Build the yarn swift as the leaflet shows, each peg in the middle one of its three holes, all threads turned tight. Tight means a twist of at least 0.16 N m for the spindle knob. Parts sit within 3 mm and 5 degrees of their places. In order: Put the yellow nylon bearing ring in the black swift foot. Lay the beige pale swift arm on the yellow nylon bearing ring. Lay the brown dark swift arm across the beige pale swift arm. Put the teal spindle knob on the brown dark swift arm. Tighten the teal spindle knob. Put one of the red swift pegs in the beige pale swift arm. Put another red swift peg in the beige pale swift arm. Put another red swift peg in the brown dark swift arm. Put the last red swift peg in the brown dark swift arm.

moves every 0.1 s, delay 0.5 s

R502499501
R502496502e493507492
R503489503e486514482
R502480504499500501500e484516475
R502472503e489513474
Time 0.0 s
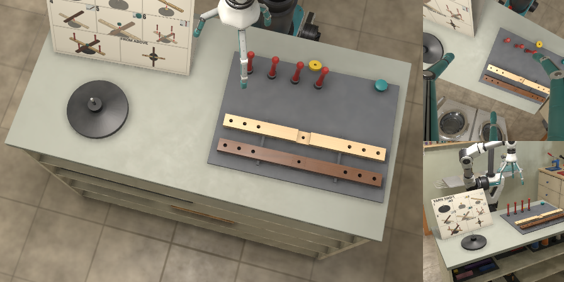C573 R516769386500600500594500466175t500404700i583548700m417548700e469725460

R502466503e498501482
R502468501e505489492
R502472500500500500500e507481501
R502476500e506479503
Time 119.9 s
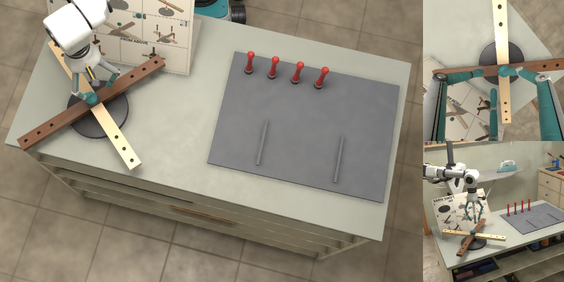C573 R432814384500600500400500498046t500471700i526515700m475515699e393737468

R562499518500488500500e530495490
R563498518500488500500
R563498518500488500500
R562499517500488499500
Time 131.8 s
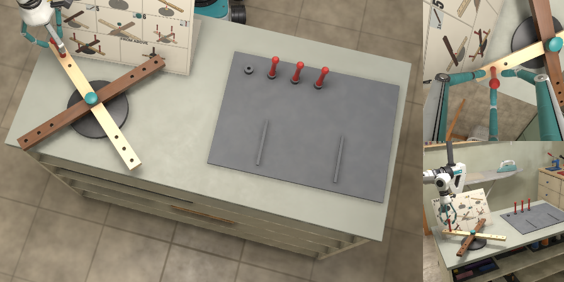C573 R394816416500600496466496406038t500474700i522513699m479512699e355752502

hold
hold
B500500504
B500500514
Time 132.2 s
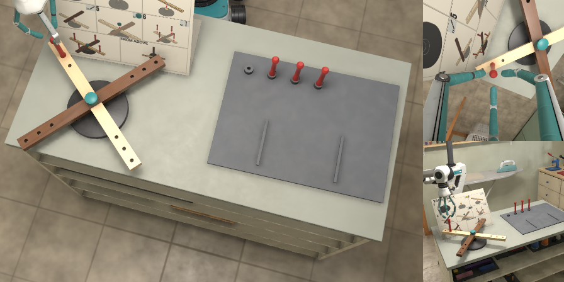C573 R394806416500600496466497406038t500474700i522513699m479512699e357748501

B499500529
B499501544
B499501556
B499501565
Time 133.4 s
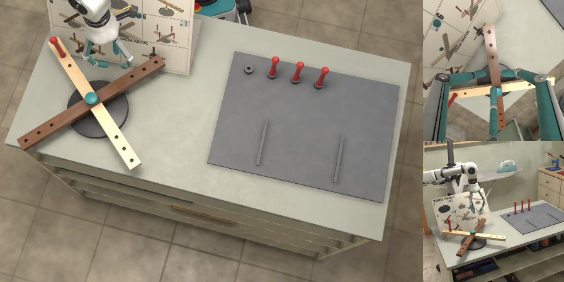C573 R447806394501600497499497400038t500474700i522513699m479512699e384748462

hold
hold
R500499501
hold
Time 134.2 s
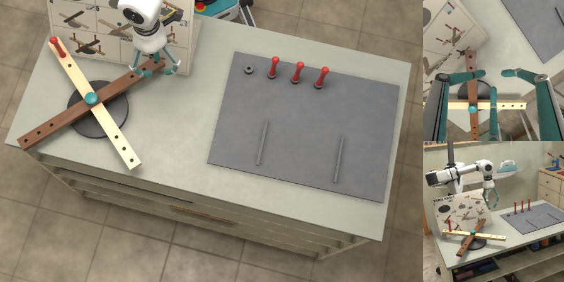C573 R467806390501600497511497401038t500474700i522513699m479512699e396748451

R547503511500488501500
R555503512500486501500e534488484
R559504513500484500500e536490484
R559504513500484500500e540490484
R559505514501484500500e540494485
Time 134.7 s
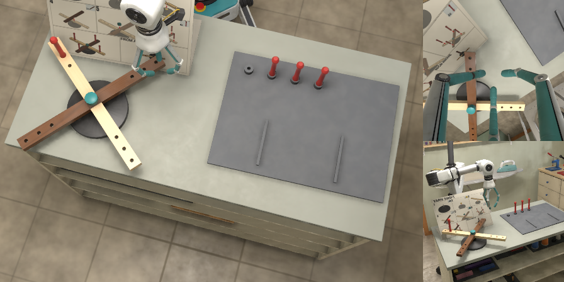C573 R471806391502600497515497401038t500474700i522513699m479512699e399747448

R559505514501484500500e543494486
R559505513500484500500e545495487
R559504513500484500500
R560504513500484500500
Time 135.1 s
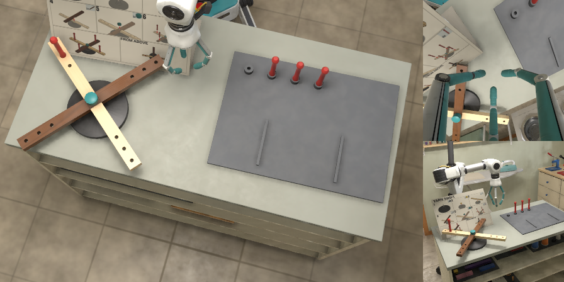C573 R491808395501600497532497405038t500474700i522513699m479512699e413743443

R559506514501484500500
R558508513501484500500e550502494
R555512513500485500500
R550516512500486500500
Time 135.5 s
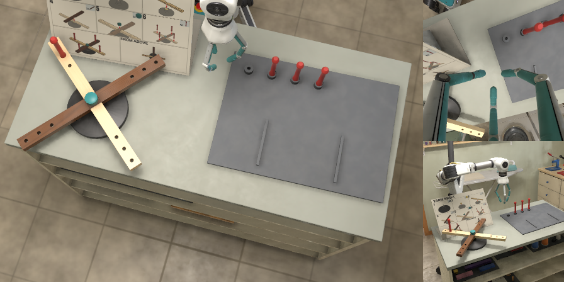C573 R512810400500600498551499414038t500474700i522513699m479512699e430740438

R536520509500489499500
R522520505500493499500
R509513503500496499500
hold
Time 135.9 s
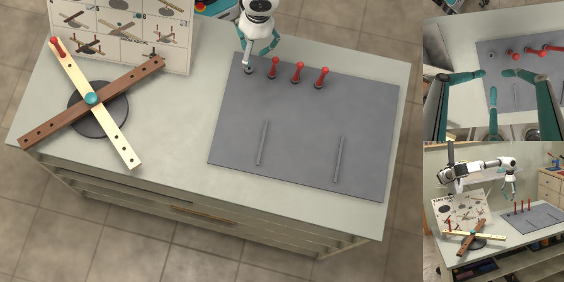C573 R533813404500600500567500426038t500474700i522513699m479512699e449740436

hold
hold
R500507501
R500517501
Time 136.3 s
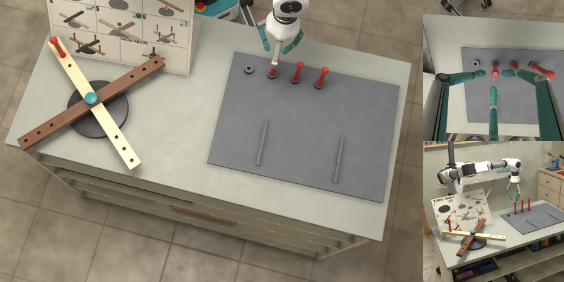C573 R546820407500600500576500435038t500474700i522513699m479512699e458744434

R500528501e502512496
R500532501
R500530501
R500524502
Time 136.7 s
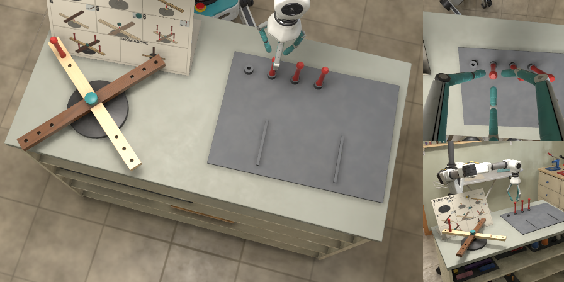C573 R546821407500600500577500436038t500474700i522513699m479512699e458745434

R500515501
hold
hold
hold
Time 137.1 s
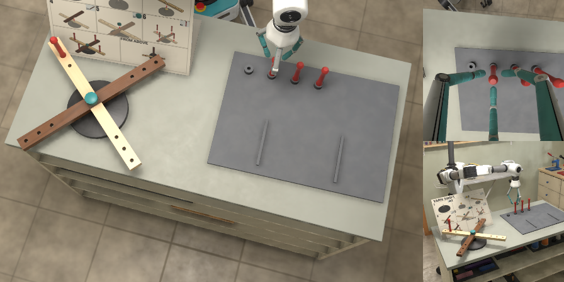C573 R546831407500600500577500436038t500474700i522513699m479512699e458749433

Rt500503500i499499500m502499500
Rt500508500i494496500m507496500
Rt500512500i491494500m510494500
Rt500511500i491495500m509495500
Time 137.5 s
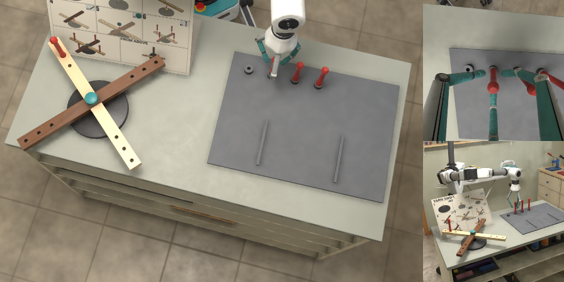C573 R546837407500600500577500436038t500474700i522513699m479512699e458751432

Rt500505500i497498500m504498500
Rt500503500i497498500m503499500
Rt500506498i494497498m506496498
Rt500516494i481489492m519489492
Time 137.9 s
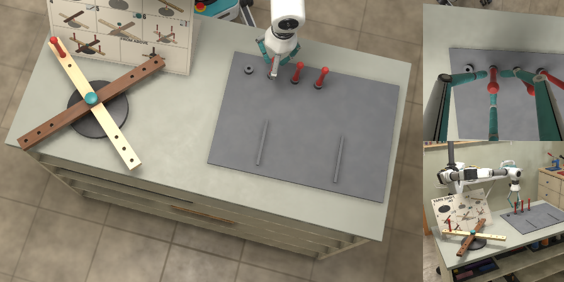C573 R546837407500600500577500436023t500483700i516509699m485508699e458751432

R500497502t500524489i470483485m530483484
R500491502t500520491i474485487m526485486
R499483501t500517493i475486488m524486488
R495474498500502500500m525485488
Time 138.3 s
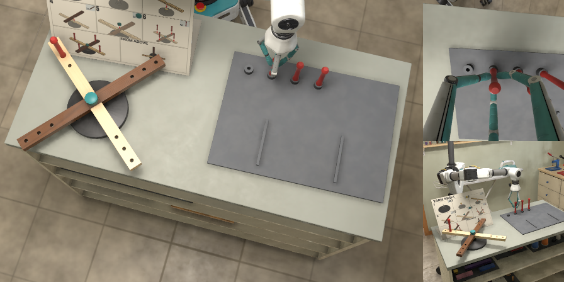C573 R546837407500600500577500436011t500489699i512507699m490506699e458751432

R487469494500504500500t500518493i473485487m526484487
R473469485499507500500e478487503
R459474478499509500500e469488503
R449480472499510500500
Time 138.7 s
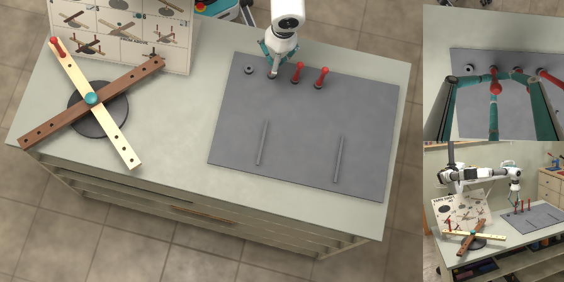C573 R546834407500600500577500436008t500492698i511506698m491506698e458750433

R445485470500511500500
R444488469500511500500
R444489469500511500500e464503504
R444489469499510500500e466503505
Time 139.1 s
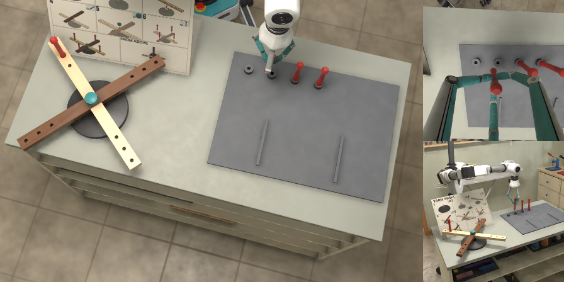C573 R537824402500600499572499430008t500492698i511506698m491505698e450746434

R444490469499510501500e470502506
R444491469499510501500t500517493i473486487m526486487e472504506
R445490469499510500500e474504506
R445489470499510500500e477506505
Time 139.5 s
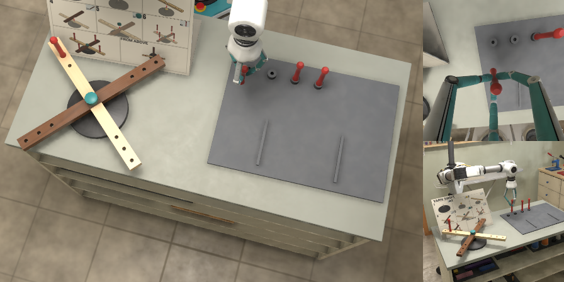C573 R517820390501600499561499421008t500492698i511506698m491505698e435746435

R444489470499511500500e480505505
R445490469499511500500t500518493i472486486m527485486e485503504
R444490469499511501500
R444490469499510501500
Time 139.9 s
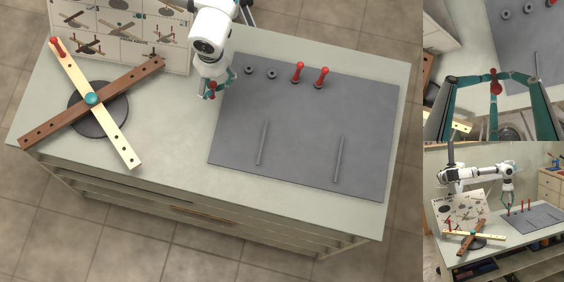C573 R497817378501600498551498414008t500492698i511506698m491506698e424747437

R444490469499510500500
R444491469499510500500
R445493470499510500500e505502497
R447500471499510500500
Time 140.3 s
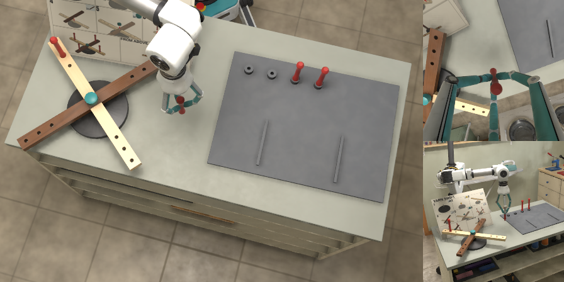C573 R477813366501600498539497408008t500492698i510506698m491506698e417748439

R452507474499510500500
R466517483499507501500
R482521492499504501500
R494515499
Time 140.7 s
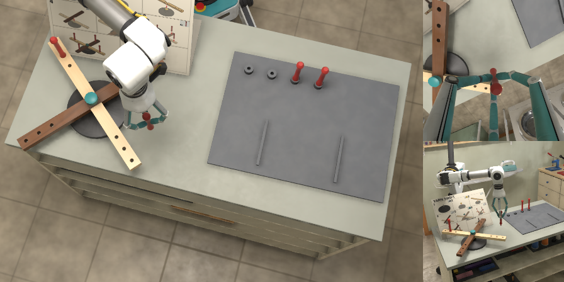C573 R456811354502600497527497404008t500492698i510506698m491506698e416749439

R499506501
hold
hold
hold
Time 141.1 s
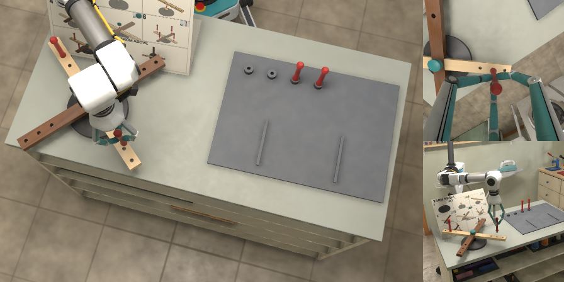C573 R442816346502600497518497402008t500492698i510506698m491506698e417752438

hold
Rt500517494i471486486m528486486
R501498503
R502497503
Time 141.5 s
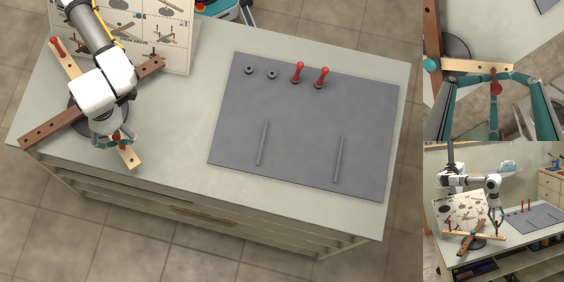C573 R442818345501600496517496402008t500492698i510506698m491506698e417753438

Rt500517494i472487487m527486487
hold
Rt500515494i474488488m526487488
Ri475488488m525488488
hold
R500499503t500514495i476488489m524488489
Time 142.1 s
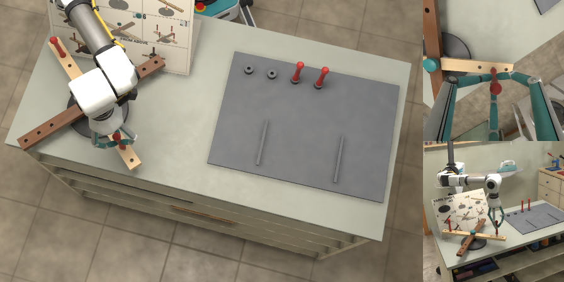C573 R442818345501600496517496402008t500492698i510506698m491506698e416753438

R499501503500500499500i475487488m525488488
R499502503
R499503503
R500503503
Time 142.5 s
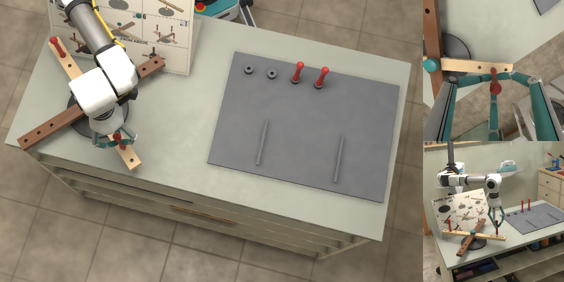C573 R442818345501600496517496402008t500492698i510507698m491506698e417753438

R500504502
R500504502i475488489
R501504502
R501503503
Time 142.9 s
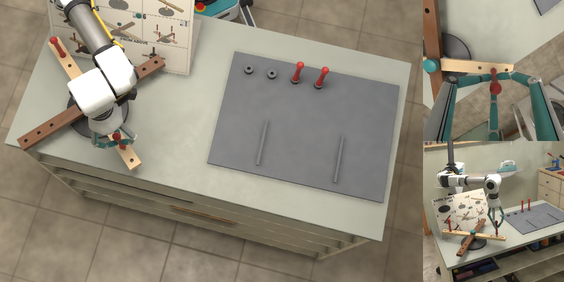C573 R442819346502600497517496402008t500491698i510506698m491506698e416754438

R501503503i476488489m524488489
R500503502t500513495
R500504502
R501504502
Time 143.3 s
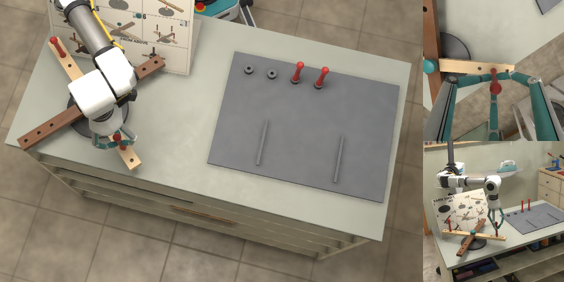C573 R442821346502600496517496402008t500491698i510506698m491506698e415755438

R501504502t500514495i475488488
R501502502
hold
hold
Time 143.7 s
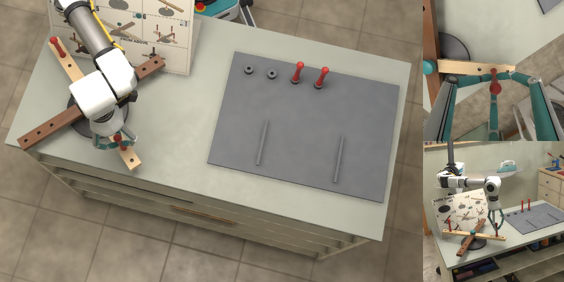C573 R442823346502600496517496402008t500491698i510506698m491506699e415755438

Rt500510497i481491492m519491492
Rt500504499i493497498m507497498
Rt500499500i501500500m499500500
Ri501501500m499501500
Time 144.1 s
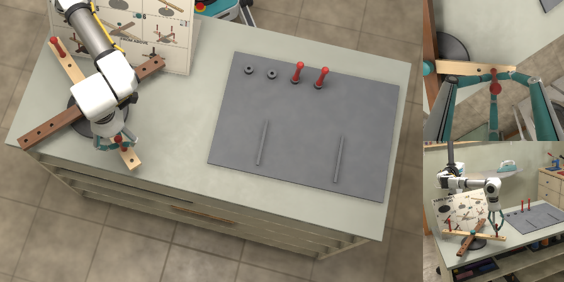C573 R442824346502600496517496402008t500491698i510506698m491506699e415756438

Rt500498500i501501500m499501500
Rt500498500i501501500m499501500
Rt500493500i505503500m495503500
Rt500488500i510505500m490505500
Rt500489500i508504500
Rm494503500
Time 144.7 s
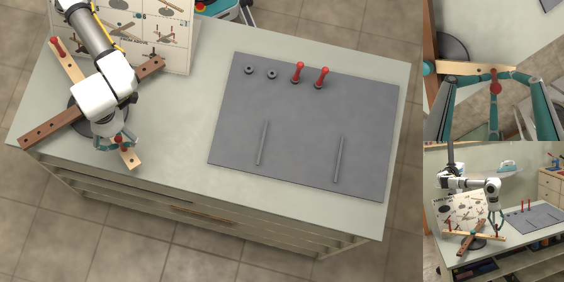C573 R442824346502600496517496402013t500489699i513508699m489507699e415756438

hold
hold
R500497503
R500488503e507494499
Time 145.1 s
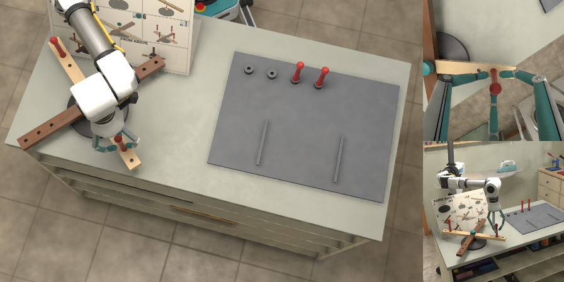C573 R442824346502600496517496402034t500477699i521512699m481512699e415756438

R501475503
R503458503500501500500t500499501
R509449506500502500500
R525455513500504500500
R543470522500505500500e508485500
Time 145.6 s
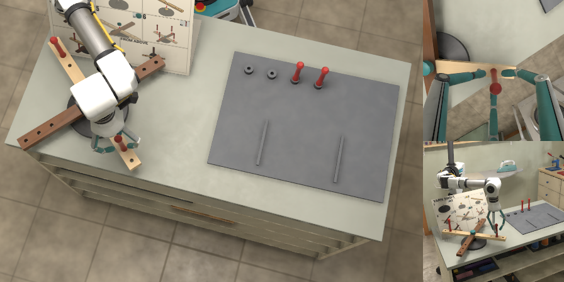C573 R442823346502600497517496402038t500475699i522513699m478513699e415755438

R555486527501507500500
R559495530501507500500
R560501530501507500500
R560503530501507500500e512497497
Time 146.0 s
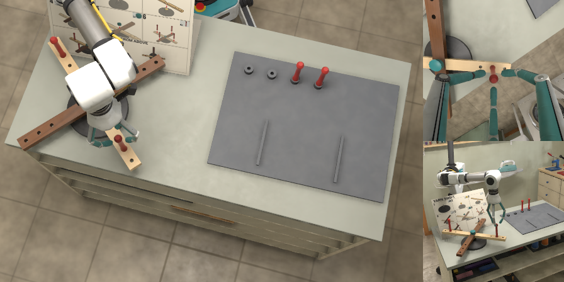C573 R445808347502600496515496401038t500474700i522513699m478513699e418749439

R560504530501507500500e517494496
R561504529501507500500e520495496
R560504529501507499500e523496494
R560504529501507499500e525497494
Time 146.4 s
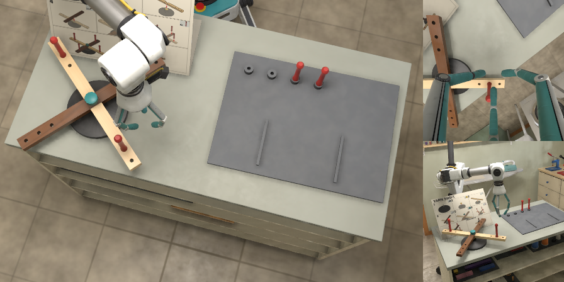C573 R465805357502600497507497400038t500474700i522513699m478513699e419746439

R560504529500507500500e528495495
R560503530500507500500e530496495
R561504530501507500500e534496496
R560504530501507499500e535497496
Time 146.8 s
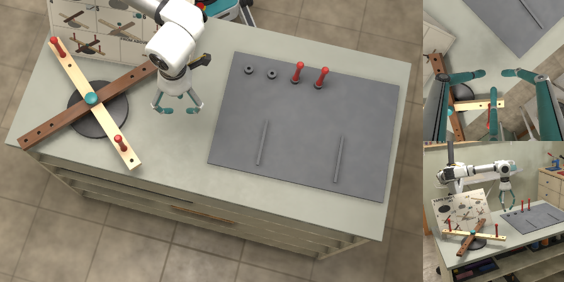C573 R487807367501600498498498400038t500474700i522513699m478513699e425743438

R560504529501507499500e539496497
R560503529500507499500
R560503529500507500500
R560504529501507500500
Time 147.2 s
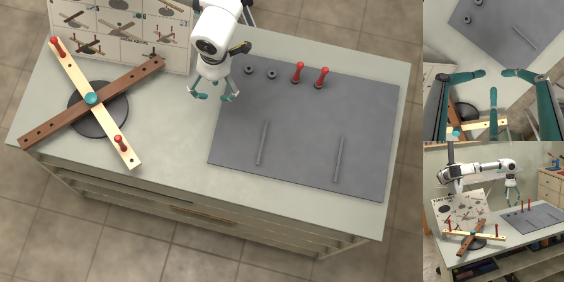C573 R509809378500600498489498401038t500474700i522513699m478513699e436741437

R560505529501507500500e548501503
R559507529501507500500e549502505
R557510528500507500500e548505506
R553515526500507500500e544509507
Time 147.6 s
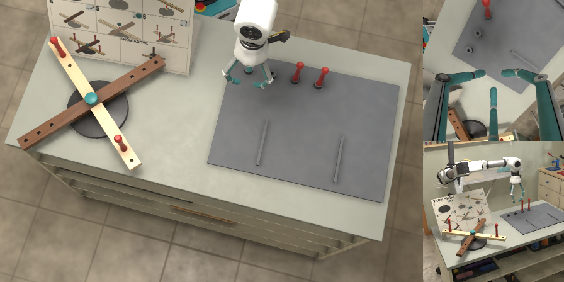C573 R531811388500600499480499402038t500474700i522513699m478513699e451739436

R539520519500505499500e533512503
R525520512500503499500e519511502
R510514507500502499500
hold
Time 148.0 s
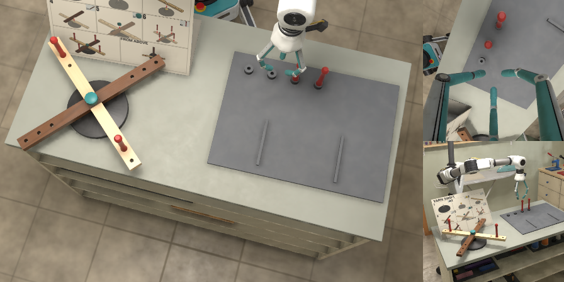C573 R552813398500600500471500404038t500474700i522513699m478513699e469739438

hold
R500499501
hold
R500500501
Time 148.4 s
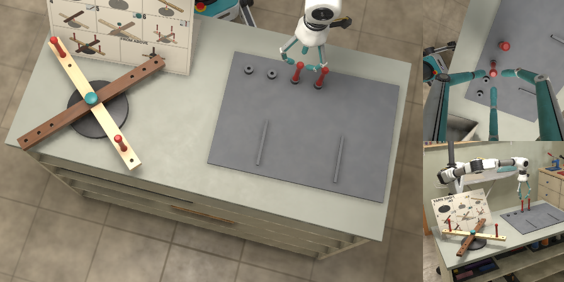C573 R563820403500600500466500406038t500474700i522513699m478513699e478742439

R500507501
R499517500
R499527500
R500532500
R501530502
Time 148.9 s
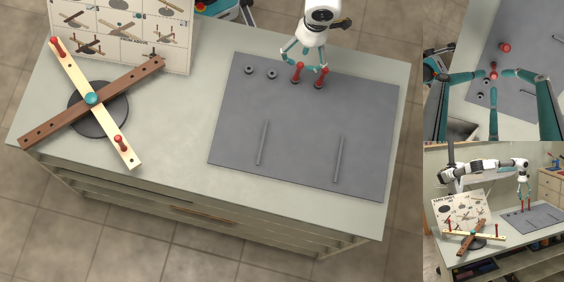C573 R563821403500600500466500406038t500474700i522513699m478513699e478742439

R501524502
R500515502
hold
hold
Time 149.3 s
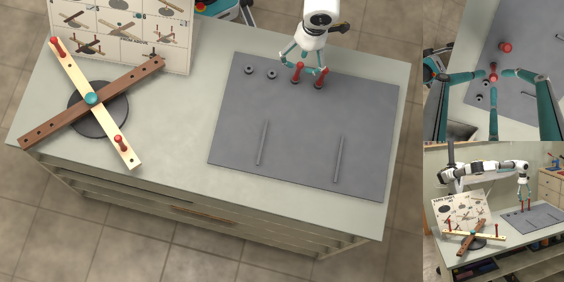C573 R563828403500600500466500406038t500474700i522513699m478513699e478747438

hold
hold
hold
R500499501
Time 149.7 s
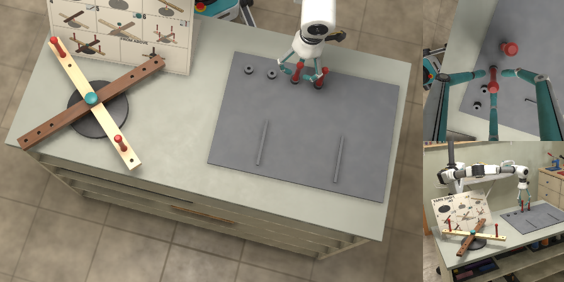C573 R563836403500600500466500406038t500474700i522513699m478513699e478750437

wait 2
R500499501t500506500i496498501m504497501
Rt500512500i491495501m509494501e503499501
Rt500513500i490494500m510494500
Rt500504499i496497499m505497499
Rt500512496i484491494m516491494
Rt500502500i497498500m503498500
Rt500510497i489494496m512494496
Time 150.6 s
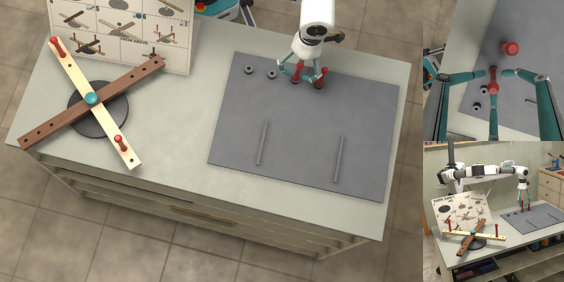C573 R563837403500600500466500406032t500478700i520512700m480511700e478750437

Rt500520492i475486488m525486488
R500494501t500525489i468482483m531482483
R500487501t500521491i472483485m528483485
R497477502500502500500t500520492i473483486m527484486
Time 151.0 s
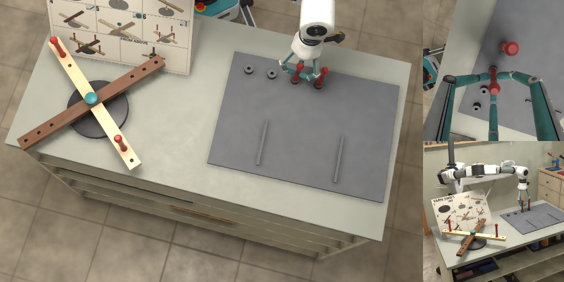C573 R563837403500600500466500406010t500489698i510506698m490505699e478749437

R491471502499505500500t500519492
R476469502499509501500t500520492
R459471502500513501500e463480498
R445476503500516501500e448480498
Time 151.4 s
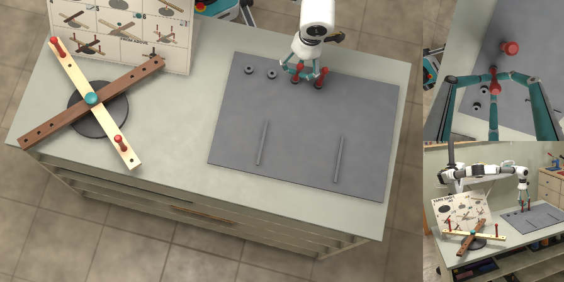C573 R563836403500600500466500406008t500491698i510506699m491505699e478749437

R438482503500517501500e443483499
R436486503500517501500e440488501
R436489503500517501500e440491504
R436489503500517501500e440493507
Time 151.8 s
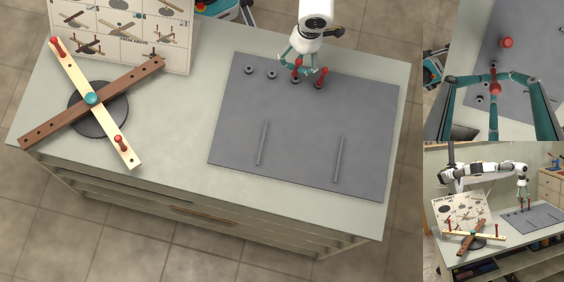C573 R558826403500600499459499409008t500491698i510506698m491505699e470742437

R436489504500517501500e442496509
R436489503500517501500e444499511
R436489503500517501500e444501514
R436489503500517501500
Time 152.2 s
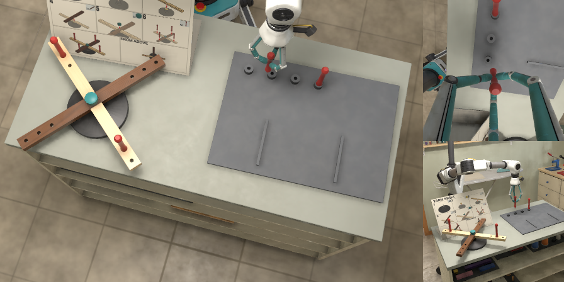C573 R535820403499600499440499420008t500491698i510506698m491505699e447736437

R436489503500517501500
R435489504500517501500
R436490503500518501500
R436490503500518501500e451516523
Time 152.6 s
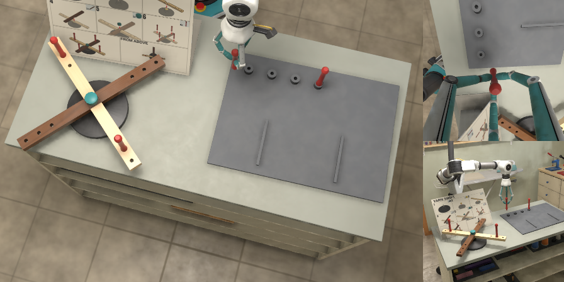C573 R511817403499600499425498434008t500491698i510506698m491505699e425735441

R436491503500517502500e453518525
R437495504499516502500t500519493i472484486m527485486e456523525
R440503503499516502500e459531523
R452512503500514501500e468531518
